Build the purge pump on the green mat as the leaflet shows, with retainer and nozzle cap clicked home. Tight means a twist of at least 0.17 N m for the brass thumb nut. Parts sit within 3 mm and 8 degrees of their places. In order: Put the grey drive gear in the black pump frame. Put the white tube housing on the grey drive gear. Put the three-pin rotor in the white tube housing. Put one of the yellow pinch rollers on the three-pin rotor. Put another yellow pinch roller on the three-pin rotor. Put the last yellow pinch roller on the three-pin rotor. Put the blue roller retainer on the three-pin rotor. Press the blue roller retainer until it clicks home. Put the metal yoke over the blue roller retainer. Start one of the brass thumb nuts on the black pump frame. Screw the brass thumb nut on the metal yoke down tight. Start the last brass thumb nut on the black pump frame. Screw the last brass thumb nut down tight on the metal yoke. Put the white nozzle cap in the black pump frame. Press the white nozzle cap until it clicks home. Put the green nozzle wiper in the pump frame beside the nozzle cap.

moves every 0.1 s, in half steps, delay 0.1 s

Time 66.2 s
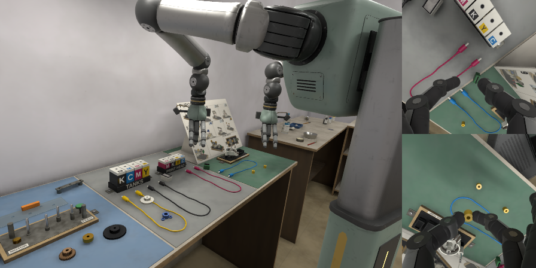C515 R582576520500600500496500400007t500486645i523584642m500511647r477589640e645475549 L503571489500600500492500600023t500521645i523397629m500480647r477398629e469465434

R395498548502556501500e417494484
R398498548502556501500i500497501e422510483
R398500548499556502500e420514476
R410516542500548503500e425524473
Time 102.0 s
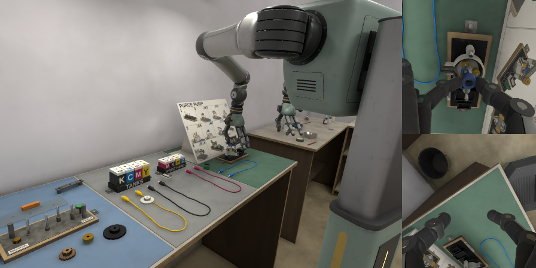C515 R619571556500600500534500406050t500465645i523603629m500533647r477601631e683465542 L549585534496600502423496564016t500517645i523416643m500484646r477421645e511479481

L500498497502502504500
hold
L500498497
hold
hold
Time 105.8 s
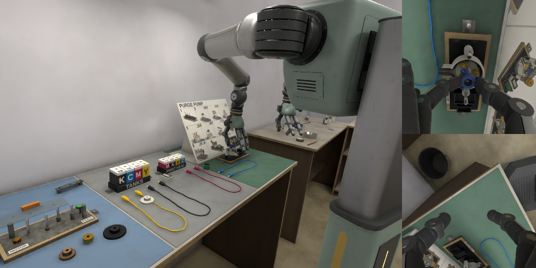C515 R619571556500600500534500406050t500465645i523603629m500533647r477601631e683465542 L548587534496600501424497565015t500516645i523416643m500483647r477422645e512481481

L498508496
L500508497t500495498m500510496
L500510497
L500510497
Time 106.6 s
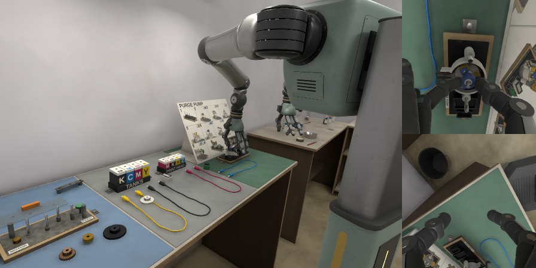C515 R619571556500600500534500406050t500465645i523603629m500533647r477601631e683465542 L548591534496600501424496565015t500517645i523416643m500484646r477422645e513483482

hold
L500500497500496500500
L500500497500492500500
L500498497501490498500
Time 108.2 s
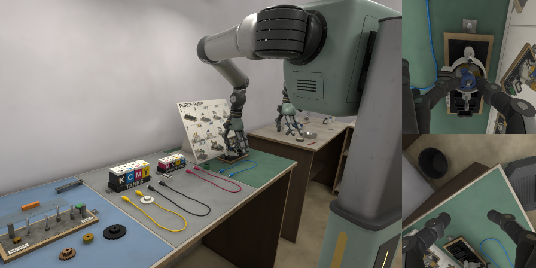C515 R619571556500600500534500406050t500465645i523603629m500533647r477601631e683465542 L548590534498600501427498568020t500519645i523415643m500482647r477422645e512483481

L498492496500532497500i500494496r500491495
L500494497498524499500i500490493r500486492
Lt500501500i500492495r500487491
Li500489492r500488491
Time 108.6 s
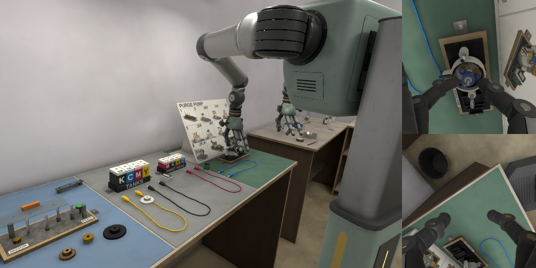C515 R619571556500600500534500406050t500465645i523603629m500533647r477601631e683465542 L548588534500600500443500582025t500522645i523408638m500479647r477409638e511480481

Li500491493r500491493
hold
Lt500499500i500496496m500502500r500496497
Lt500496500m500505500
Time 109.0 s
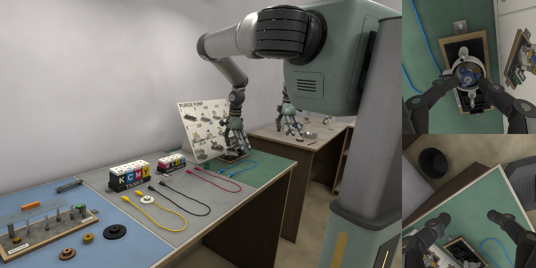C515 R619571556500600500534500406050t500465645i523603629m500533647r477601631e683465542 L548588534500600500443500582025t500522645i523399631m500479647r477398630e512480481

Li500498498m500505500
L500500497t500496500m500505500
Lt500496500m500505500
Lt500496500m500505500
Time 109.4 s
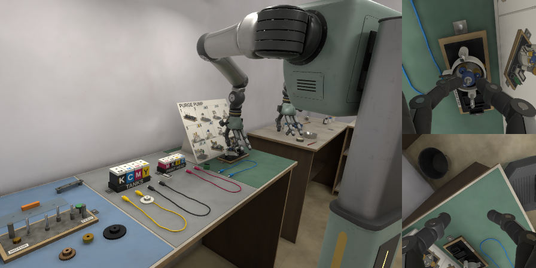C515 R619571556500600500534500406050t500465645i523603629m500533647r477601631e683465542 L548589534500600500442500582015t500518645i523401632m500485647r477398629e512480481

Lt500496500m500501500
Lt500496500
Lt500496500
Lt500496500
Lt500496500
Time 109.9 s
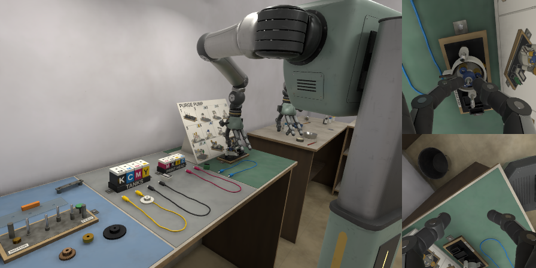C515 R619571556500600500534500406050t500465645i523603629m500533647r477601631e683465542 L548589534500600500442500582010t500513645i523400632m500486647r477398629e512480481

L500502497t500496500
L500508497t500495500
L501512496t500495500
L499514494t500499500m500504499
L499520494t500497498i500499499m500510497r500501501
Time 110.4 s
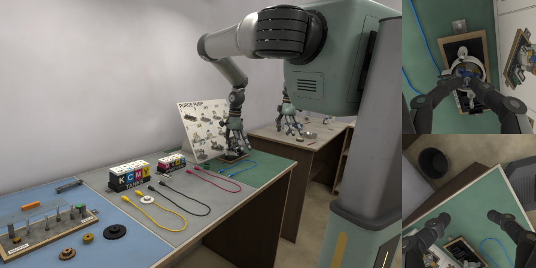C515 R619571556500600500534500406050t500465645i523603629m500533647r477601631e683465542 L548589534500600500442499582007t500509645i523400632m500484647r477398629e512481481

L499524494t500496498i500501501m500511496r500504503
L499526494i500502502r500505504
L499530494i500502502r500505504
L500500497i500502502r500506505
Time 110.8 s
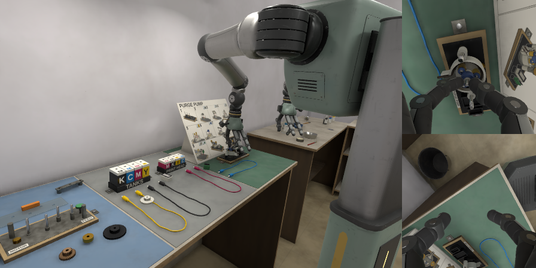C515 R619571556500600500534500406050t500465645i523603629m500533647r477601631e683465542 L548589534500600501442499582006t500508643i523402633m500485646r477402633e512481481

Li500502502r500506505
Li500502501
Lt500496499i500502502m500510497r500501501
Lt500496498i500502502m500511496r500501500
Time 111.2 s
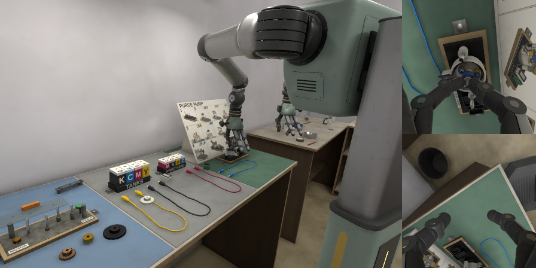C515 R619572556500600500534500406050t500465645i523603629m500533647r477601631e683465542 L548589534500600499443500582003t500508644i523405636m500487646r477407637e512481481

Lt500495498i500502501m500512496r500501501
L499502494t500497499i500501501m500507498
L499498494t500499500i500499499m500501500r500499500
L498494496t500501500m500499500
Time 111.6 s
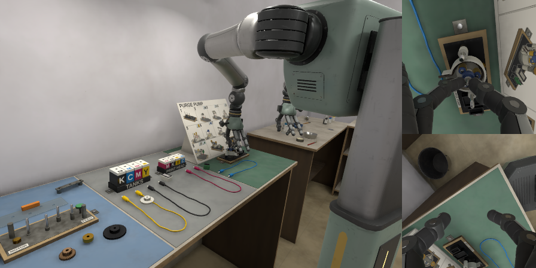C515 R619571556500600500534500406050t500465645i523603629m500533647r477601631e683465542 L548589534500600500443500582003t500508644i523411640m500488646r477408638e512481481

L499492494m500498500
L499482494
L499466494t500501500m500498500
L489454484t500506500i500494496m500495500r500496497
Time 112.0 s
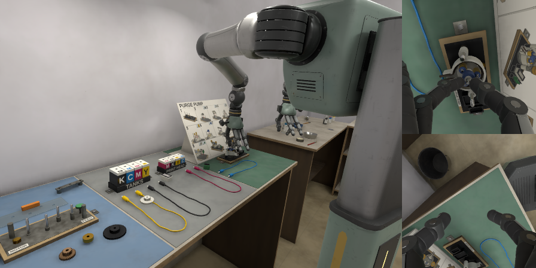C515 R619571556500600500534500406050t500465645i523603629m500533647r477601631e683465542 L548586534500600500442500582006t500509644i523412640m500486646r477409639e511478481

L468450463500498500500t500512500i500495497m500491500r500495496
L448458440501494498500t500512500i500490493
L431480419500494500500t500509500i500494496r500490492
L421496409498492499500i500495496m500499500r500490492e417488434
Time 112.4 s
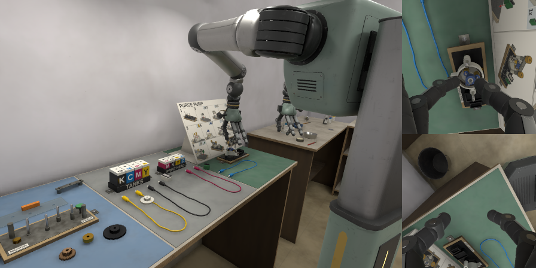C515 R619572556500600500534500406050t500465645i523603629m500533647r477601631e683465542 L540577525500600501440499580024t500520644i523405635m500478646r477408638e496473471

L421500406498492499500i500495496
L422498407500492500500i500495495
L422500407500492500500r500498498
L419500408500492500500i500497497
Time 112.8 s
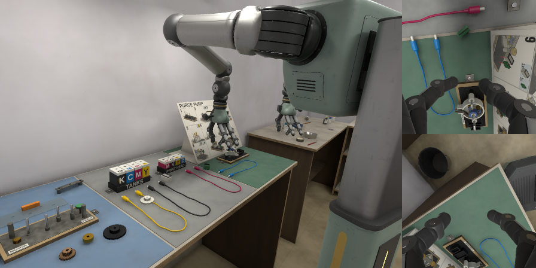C515 R619571556500600500534500406050t500465645i523603629m500533647r477601631e683465542 L523577505500600501436499577028t500523644i523400632m500477646r477399630e478471453

L418500407498492499500i500498498e445492405
L419498408498492499500r500498498
L419498412499494502500r500497497
L414500419499494502500
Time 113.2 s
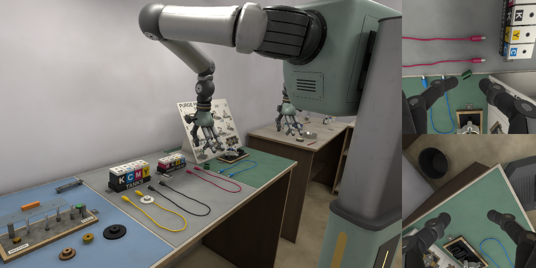C515 R619571556500600500534500406050t500465645i523603629m500533647r477601631e683465542 L508577487501600501432500573028t500523644i523402633m500478646r477400631e469470435

L406500425500492500500i500498498
L399500435500492500500
L395498447500492500500e492500415
L391498452499492502500e496496429
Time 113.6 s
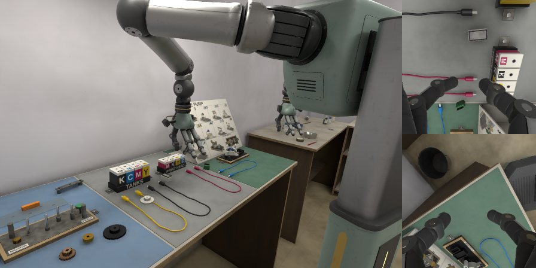C515 R619571556500600500534500406050t500465645i523603629m500533647r477601631e683465542 L487577471500600501428500569028t500523644i523404634m500478646r477400631e463471411

L389498455500492503500
L390498456500492500500
L392498457500492500500e503518460
L390498456500492503500
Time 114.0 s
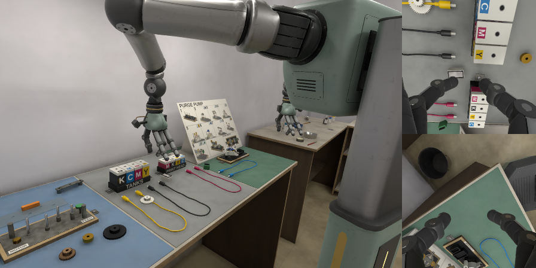C515 R619571556500600500534500406050t500465645i523603629m500533647r477601631e683465542 L460577460501600501423500564028t500523644i523404635m500478646r477400631e463473393

L389498455500492503500
L389496458500492503500
L392498457499492502500
L393498458499492502500
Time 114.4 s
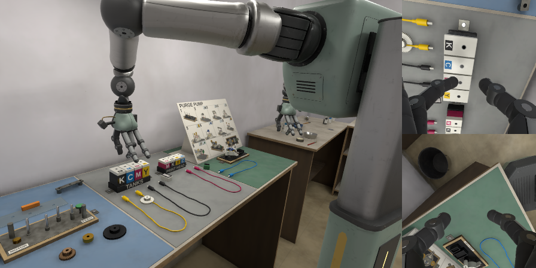C515 R618571556500600500534500406050t500465645i523603629m500533647r477601631e683466542 L435577450500600501420500560028t500523644i523404635m500478646r477400631e463475390

L398496459502494501500
L411496465502494501500e496496532
L431496472e498498539
L452496481498496503500e497510533
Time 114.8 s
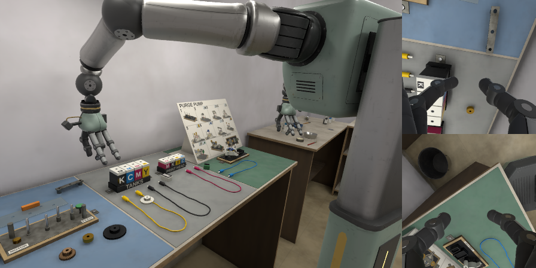C515 R618571556500600500534500406050t500465645i523603629m500533647r477601631e683465542 L414577442501600501417500556028t500523644i523404635m500478646r477400631e462474395

L467498484
L474498488
L474500488502498501500
L474504488
